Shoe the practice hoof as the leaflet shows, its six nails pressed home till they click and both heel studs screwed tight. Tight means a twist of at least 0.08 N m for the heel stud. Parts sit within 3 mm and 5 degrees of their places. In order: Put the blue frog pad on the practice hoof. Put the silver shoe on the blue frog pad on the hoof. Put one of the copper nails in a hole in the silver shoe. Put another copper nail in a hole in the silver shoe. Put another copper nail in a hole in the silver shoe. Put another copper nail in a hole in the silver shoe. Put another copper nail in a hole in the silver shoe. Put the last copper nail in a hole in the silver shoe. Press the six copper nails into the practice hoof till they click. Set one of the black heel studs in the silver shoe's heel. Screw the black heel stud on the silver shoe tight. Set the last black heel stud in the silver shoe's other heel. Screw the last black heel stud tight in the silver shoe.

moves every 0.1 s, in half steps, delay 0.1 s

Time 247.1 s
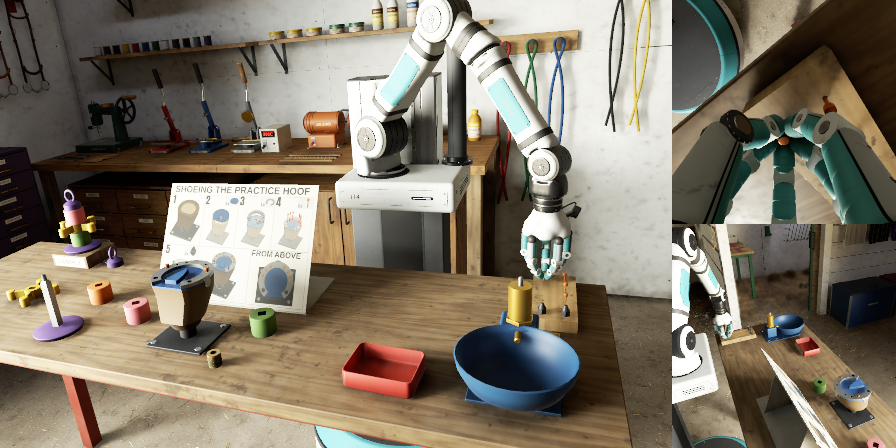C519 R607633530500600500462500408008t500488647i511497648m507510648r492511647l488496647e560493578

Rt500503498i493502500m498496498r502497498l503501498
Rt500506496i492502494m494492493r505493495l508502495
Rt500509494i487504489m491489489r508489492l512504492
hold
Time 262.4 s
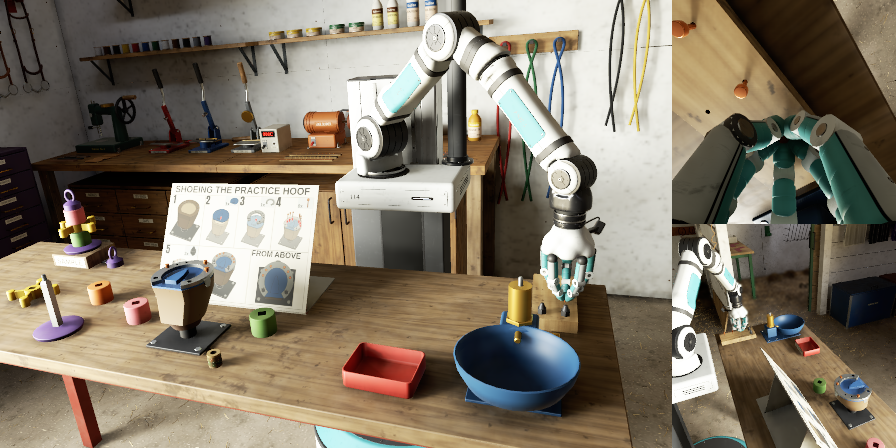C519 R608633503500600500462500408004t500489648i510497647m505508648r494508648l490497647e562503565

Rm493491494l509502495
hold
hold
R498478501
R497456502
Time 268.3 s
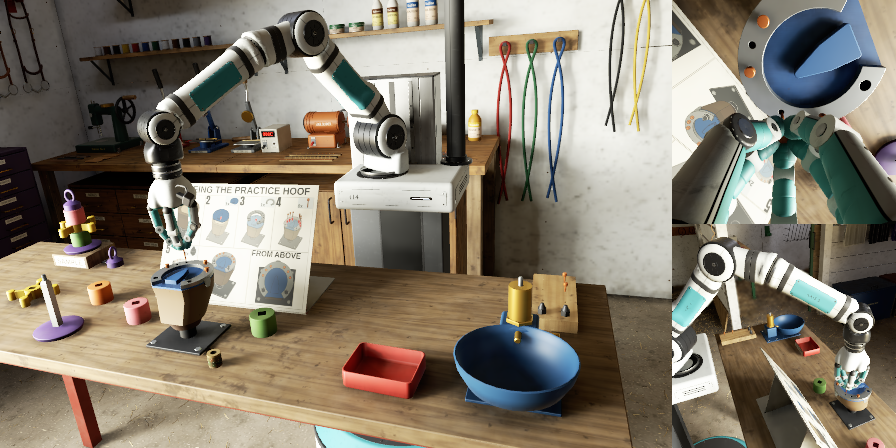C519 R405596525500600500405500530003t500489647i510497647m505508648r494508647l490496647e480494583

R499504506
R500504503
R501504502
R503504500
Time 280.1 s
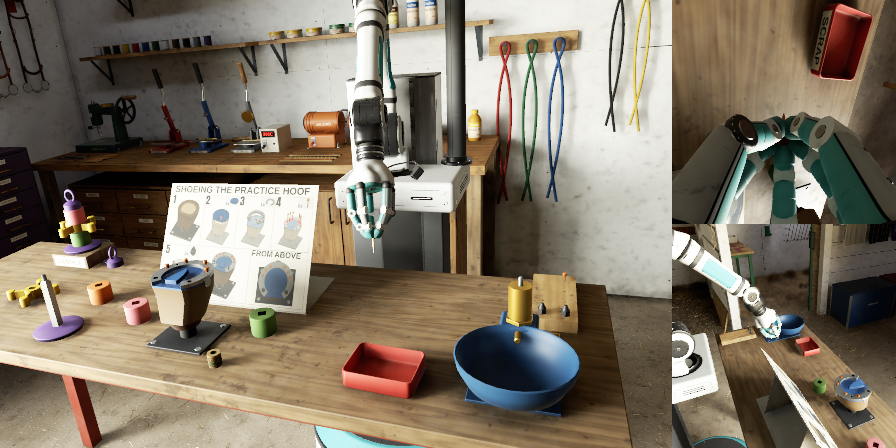C519 R507594515494589455408477468004t500490647i509497648m506508648r494509647l490497647e524475621

R370476507502532503500
R369476505501530502500i490503494r506490494
R369478505501530502500
R368480508504528502500
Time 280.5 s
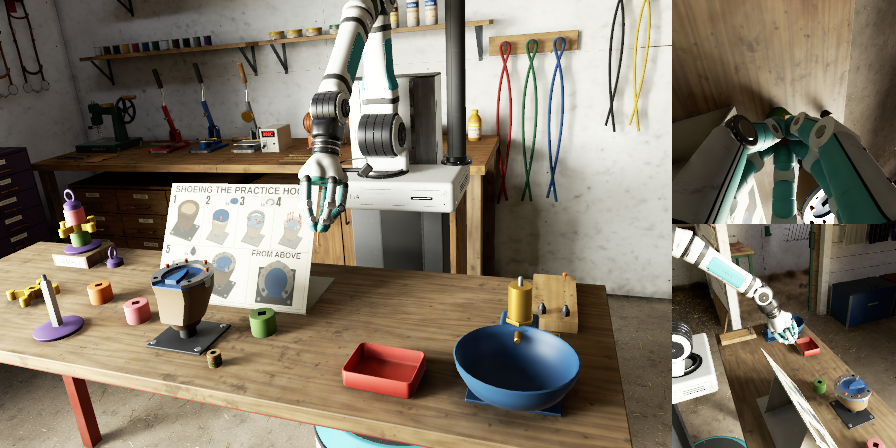C519 R479589516483589458403477490004t500490647i509497648m506508648r494509647l490497647e524475618

R369482510504526502500
R369482510503526500500
R368484511506526498500
R367488509517524490500
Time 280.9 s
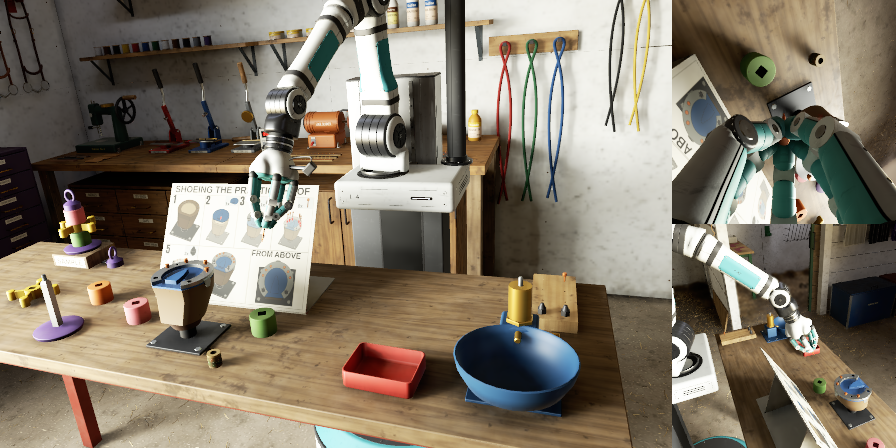C519 R451585519475590464403476509004t500490647i509498648m506508648r494509647l490497647e518475611

R368492508526520481500
R377498507530518473500
R388504509531516471500
R397512510527512473500
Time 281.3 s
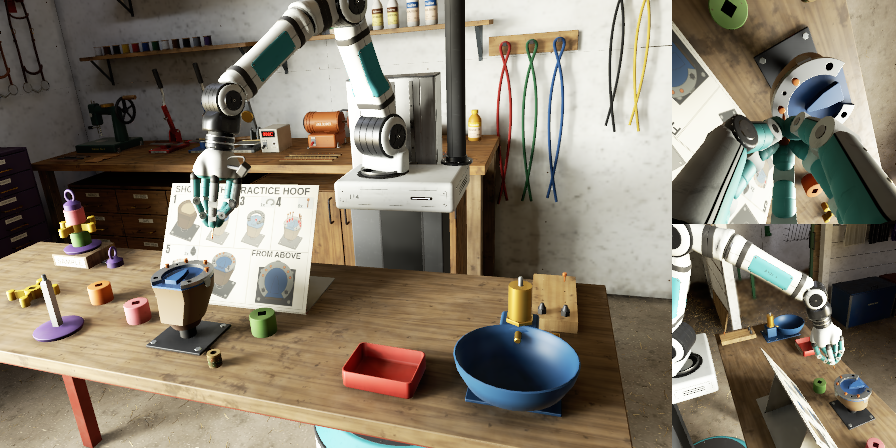C519 R423583521483597483403487521004t500490647i509498648m506508648r494509647l490497647e501480596

R402526511521512478500
R419536511512510486500
R454540508507506495500
R485532503i491503495m491488491r506490493
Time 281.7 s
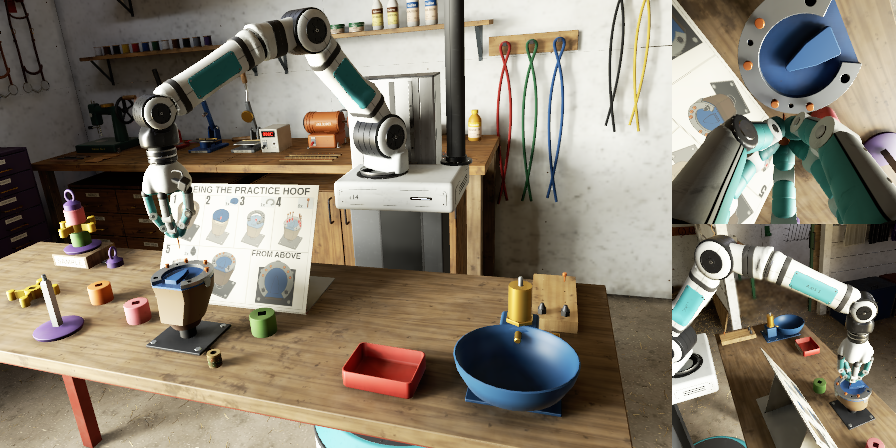C519 R403589523500600499404500529004t500490647i509498648m506508648r494509647l490497647e479494583

hold
R501502502
R501498502
hold
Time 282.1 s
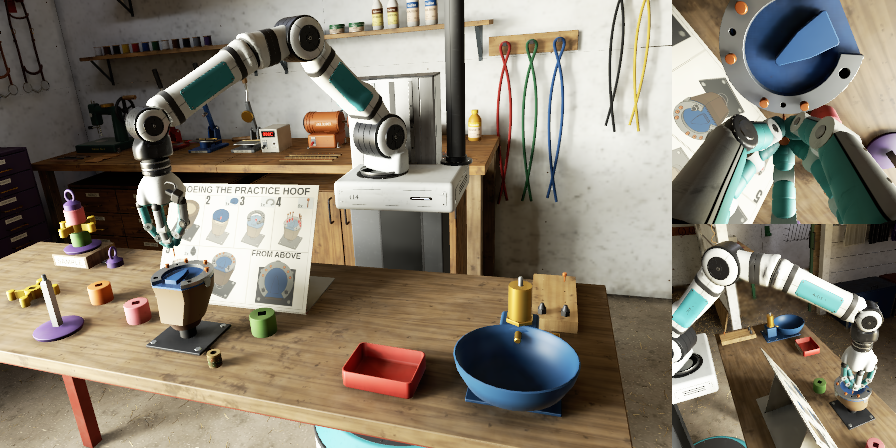C519 R400594524500600501404500530004t500490647i510498648m506508648r494508647l490497647e477497582

hold
hold
R506498501
hold
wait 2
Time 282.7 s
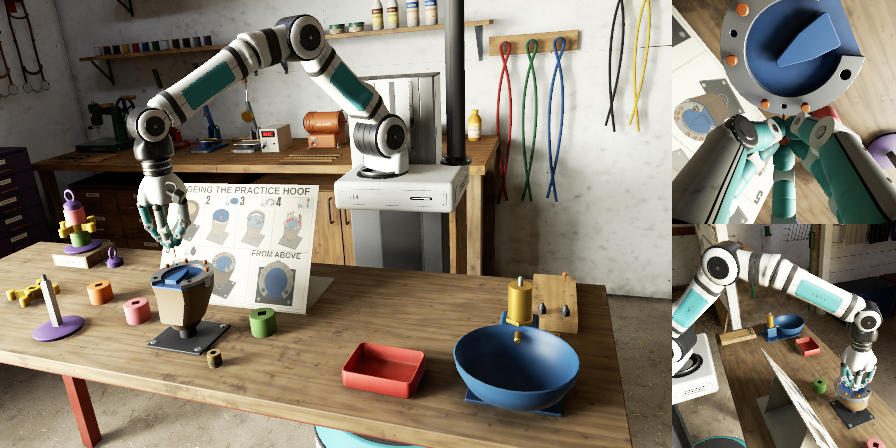C519 R401594524500600501404500530004t500490647i510498648m506508648r494508647l490497647e477497582

hold
R503502498499500498500
R504506495
R503508498
R501508502
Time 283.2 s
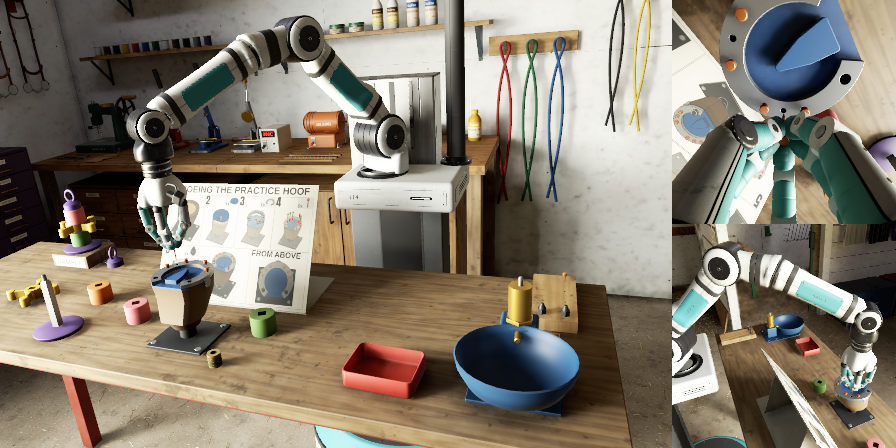C519 R401595523500600500404500530004t500490647i510498648m506508648r494508647l490497647e477497582

R501508504
R499506506498502501500t500511494i491502495m490488491r507491493
R499506506
R500504503500500500500
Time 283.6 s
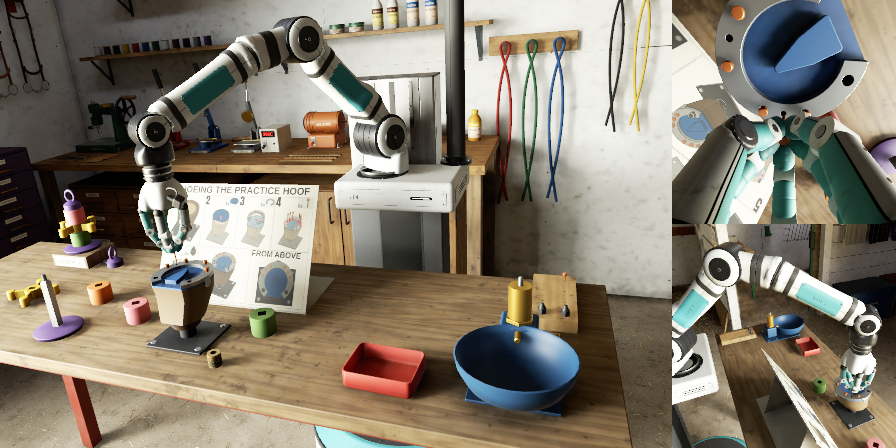C519 R401597523500600500405500530004t500490647i510497648m506508648r494509646l490497647e476497581

R501504502
R501504502
R501504502
R503504500
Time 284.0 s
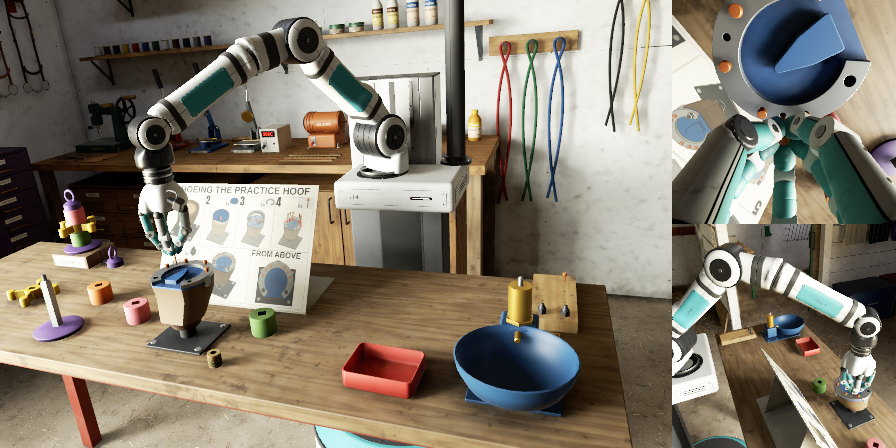C519 R401598524500600500405500530004t500490647i510497648m506508648r494509646l490497647e476498581

R503506500
R502506503
R501508504
R500508503r505490494
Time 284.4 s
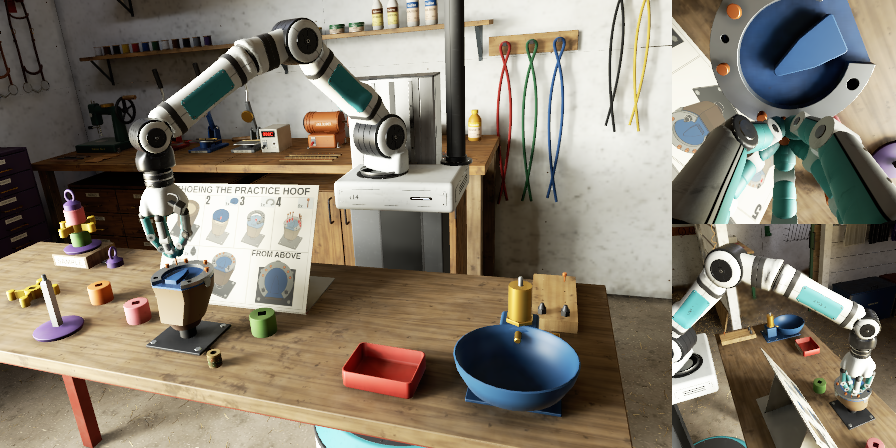C519 R401600524500600500405500530004t500490647i510497648m506508648r494509646l490497647e476498581

R501510502
R501510502
R501510502
R501508502
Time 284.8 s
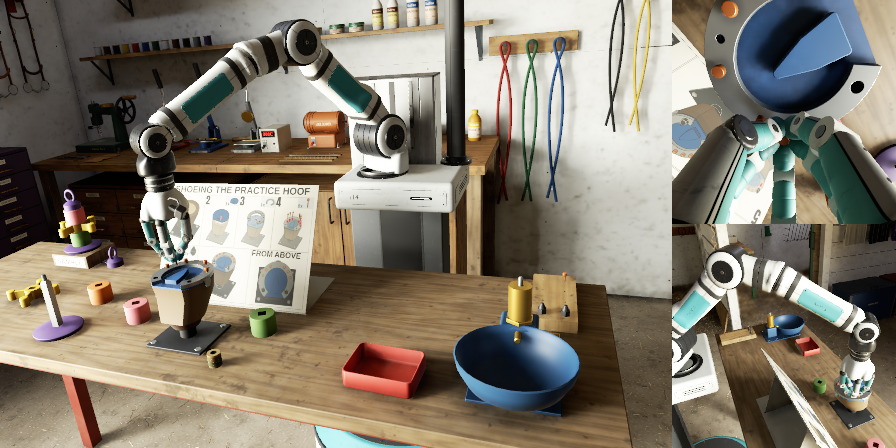C519 R401602524500600500405500530004t500490647i510497648m506508648r494508646l490497647e475499581

R501504502
hold
hold
Rt500509495i493502496m492491493r505493495l510503495
Rt500503499i498501499m497497498r502498499l503501499
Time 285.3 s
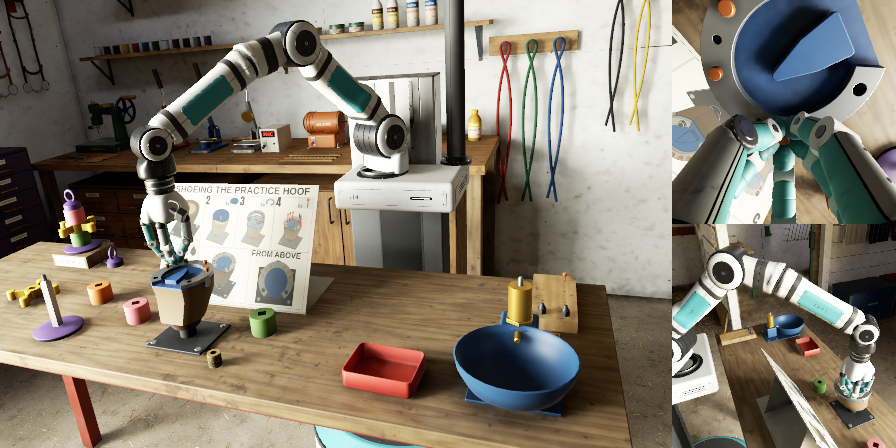C519 R401603524500600500405500530004t500490647i510497648m506508648r494508646l490497647e475499580

Rt500499500i501500500m501500500r499500500l500500499
Rl500500499
Rt500499499m500500499r499500499l499500499
Ri501499499m500501499r499501499
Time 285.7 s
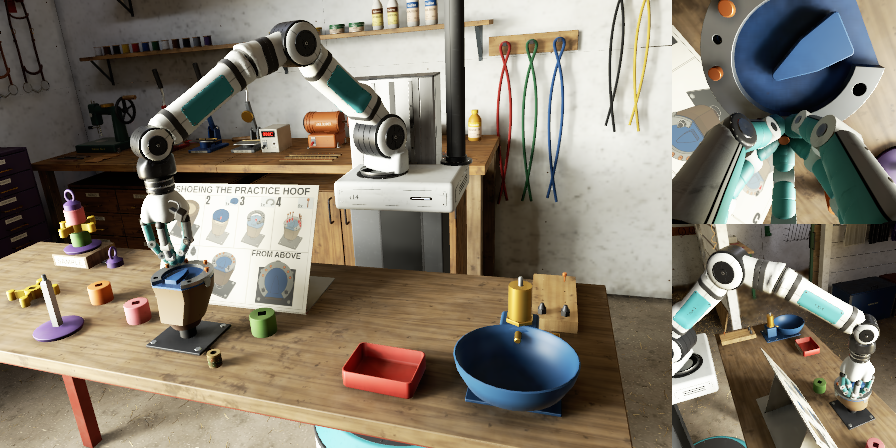C519 R401603524500600500405500530007t500489648i511497648m507509648r493510647l489496647e475499580

Rt500497500i503499500m501503500r498503500l497499500
Rt500495500i504498500m503504500r498503500l496499500
Rt500497500i503499500r499502500l498499500
Rr501500500
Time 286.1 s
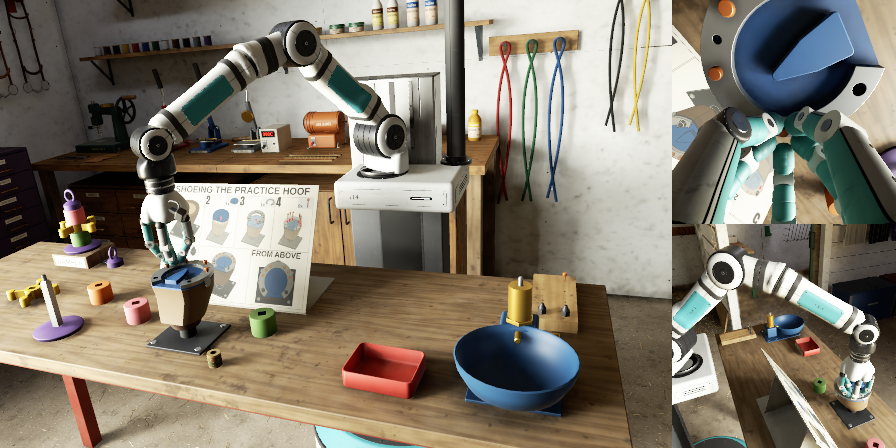C519 R401603524500600500405500530014t500485647i514496648m508512648r491512646l486495647e475499580

R504496502m501501500r501499500
R507480500
R519464496498498501500t500499500i501499500r499501500l499500500
R552466487493494507500t500497499i503499499m502502499r498503500l497499499
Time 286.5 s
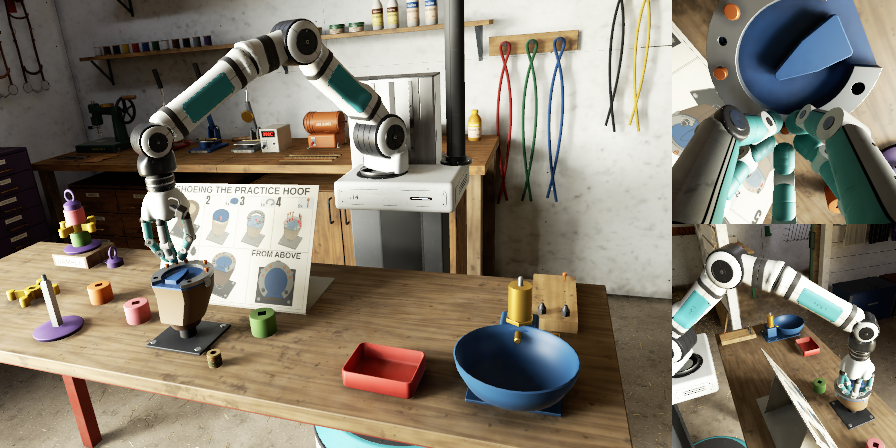C519 R402601523500600500405500530015t500484647i515496648m509513648r492512647l485495647e475499581

R586480480486488515500t500498499i502499499m501501499
R607490478479486522500
R610494478472486530500
R615498479469484529500
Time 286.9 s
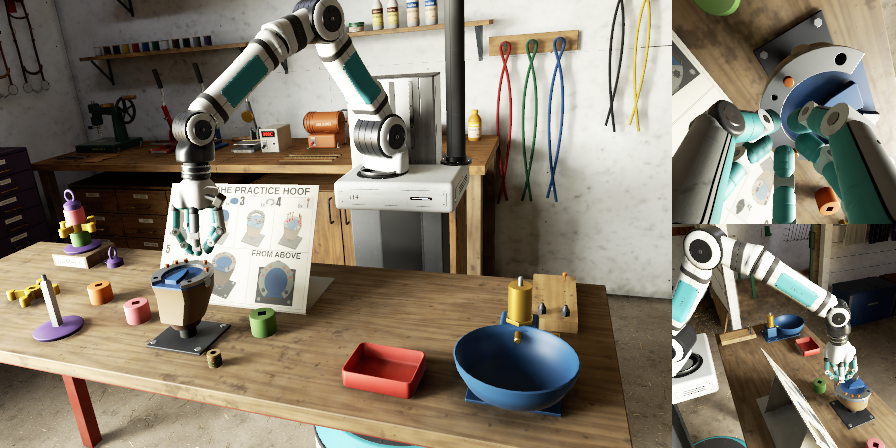C519 R420597518487598487403490522019t500482646i517495647m510514647r490514646l483494646e490488586

R623500479469480525500
R624502480476480517500
R623504483486480508500
R623506483494478502500
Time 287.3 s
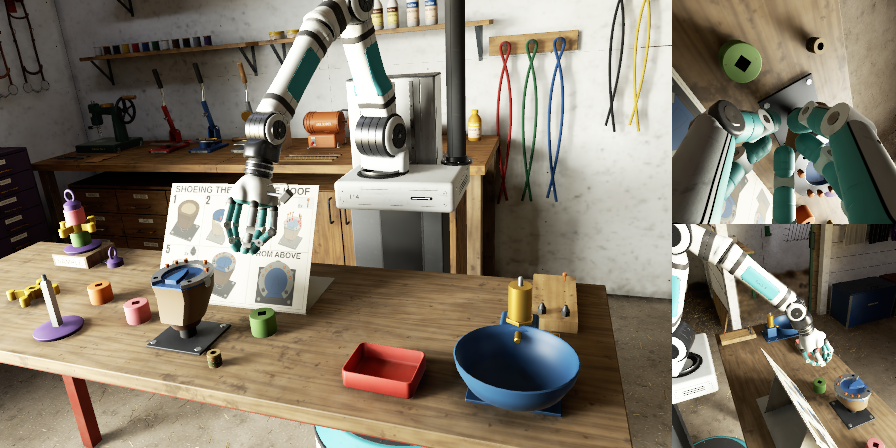C519 R446597513474590465403477512020t500482646i517495647m510514647r490515647l482494646e508478598

R622506484497476500500
R624506488498476497500
R623506490499474496500
R623506493499474496500
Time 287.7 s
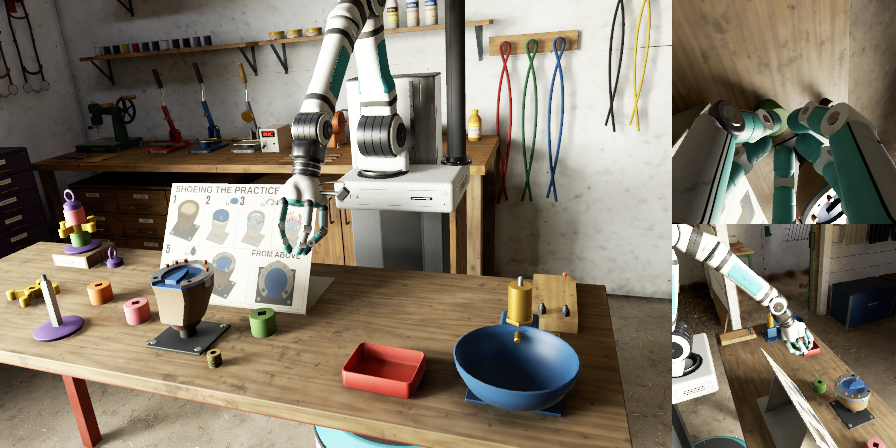C519 R473599509481589459403477495020t500482646i517495647m510514647r490515647l482494646e517476604

R624508495498474497500
R625510496498472497500
R625510499500470497500
R624508502500470497500
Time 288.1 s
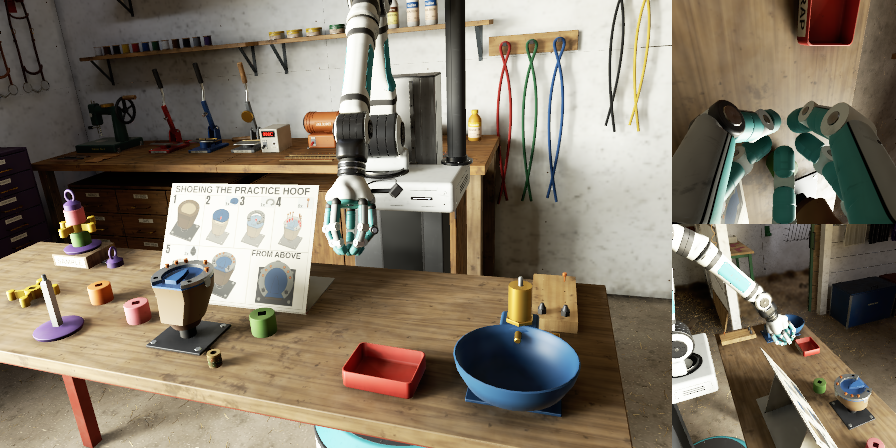C519 R501601508490589455406478476020t500482646i517495647m510514647r490515647l482494646e521475608

R624510505499470496500
R623510508499470496500
R623510508500470497500
R625510509502470496500
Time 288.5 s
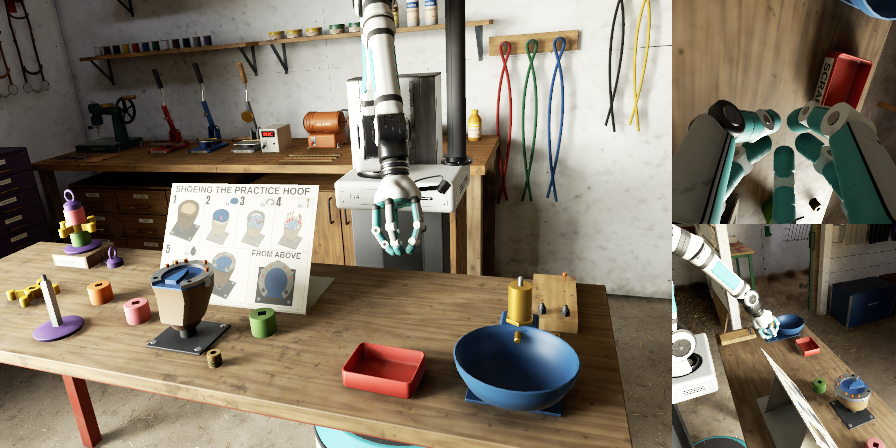C519 R528603509501589454413478456020t500482646i517495647m510514647r490515647l482494646e524475609

R625512514502470496500
R625512516500470497500
R623512518500470497500
R623514520503470498500
